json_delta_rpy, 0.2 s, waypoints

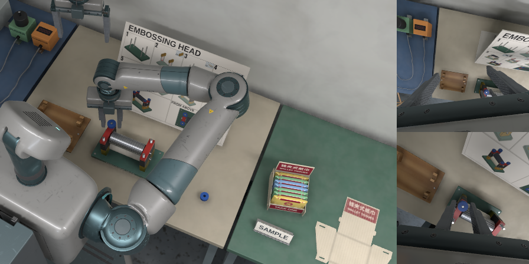R 416 32 119, 0 0 -100, 47 -88 0, 38. L 549 209 293, 0 0 -100, 43 -90 0, 128. Base. Camera -295 -490 1617, 48 16 -86, 47 -88 10

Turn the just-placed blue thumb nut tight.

{"right": {"position": {"x": 0.2, "y": 0.3, "z": 0.2}, "rotation": {"roll": 0.2, "pitch": -0.4, "yaw": 36.0}}, "left": {"position": {"x": 0.2, "y": 0.2, "z": -0.4}}, "base": {"forward": -0.1, "left": 0.0, "turn_left": 0.0}}
